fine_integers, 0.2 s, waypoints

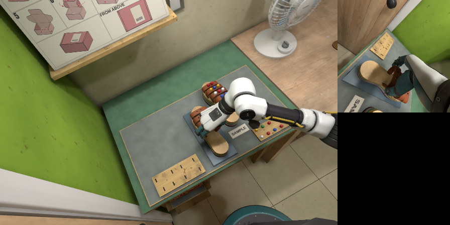R 450 -345 119, 10 -8 -99, 64 77 0, 70, tips 14 4 125, 24 90 125, 6 90 125, -10 43 56, -22 42 51. Base. Camera 348 -29 896, 33 -37 -87, -90 -40 -17
45015,-34480,11944,10230,28407,-702,7033,1432,440,12461,2363,8952,12538,617,8994,12516,-1026,4306,5593,-2190,4176,5055,0,0,0

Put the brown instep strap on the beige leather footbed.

45490,-34772,11703,10607,29390,-67,5547,1425,1723,12465,2274,8303,12568,611,8332,12519,-1062,4262,5578,-2115,4099,5115,-15,-60,-1
